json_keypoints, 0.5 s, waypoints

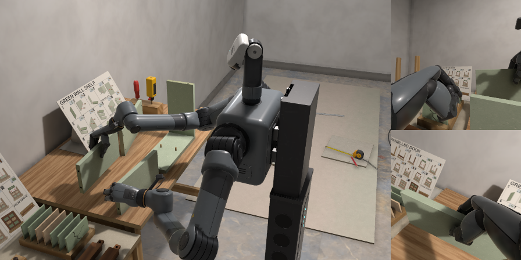R 669 49 160, 2 30 -95, 100 4 4, 11, tips 17 32 123, 25 59 124, 6 60 124, -14 60 120. L 499 225 136, 79 -28 -54, -59 -56 -57, 0, tips 23 -44 81, 23 -47 124, 6 -44 75, -13 -40 67. Base. Camera -290 1264 1092, 35 -80 -48, -92 -39 -1
{"right": {"points": [666.7, 13.3, 274.9, 654.0, 48.7, 159.9, 684.9, 49.9, 161.0], "thumb": [16.7, 31.9, 122.5], "index": [24.6, 59.0, 124.4], "middle": [5.6, 59.5, 124.3], "ring": [-13.7, 59.8, 120.5]}, "left": {"points": [404.1, 258.3, 200.9, 493.0, 219.0, 129.8, 504.9, 230.3, 141.2], "thumb": [23.3, -43.7, 80.8], "index": [23.4, -46.7, 123.6], "middle": [5.6, -44.0, 75.1], "ring": [-13.1, -40.3, 66.9]}, "base": [0.0, 0.0, 0.000]}

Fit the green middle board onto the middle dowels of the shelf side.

{"right": {"points": [632.3, 18.5, 307.2, 660.0, 17.7, 190.0, 677.2, 26.2, 195.7], "thumb": [26.1, 81.9, 89.0], "index": [21.6, 25.0, 104.5], "middle": [5.6, 40.6, 114.2], "ring": [-12.7, 51.8, 117.5]}, "left": {"points": [403.7, 257.9, 201.1, 492.6, 218.7, 130.0, 504.5, 230.0, 141.5], "thumb": [23.3, -44.0, 80.9], "index": [22.9, -46.5, 123.9], "middle": [5.6, -44.0, 75.0], "ring": [-13.1, -39.8, 66.3]}}
